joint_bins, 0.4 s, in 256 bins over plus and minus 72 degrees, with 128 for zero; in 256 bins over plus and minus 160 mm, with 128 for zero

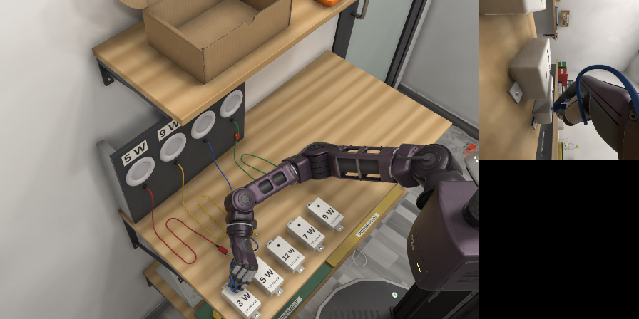R joints 52 32 -53 83 119 -57 -116, 529 19 39, 46 64 -62, -59 74 33, 0, tips 3 37 100, 13 52 106, 5 38 53, -9 36 47, -18 35 43. Torso joints 598. Base. Camera 531 448 1132, -2 -59 -81, -100 2 1

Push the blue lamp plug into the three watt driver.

129 129 129 130 129 127 131 30 127 100 139 123 154 140 128 128 133 128 127 131 128 126 133 128 128 128 128
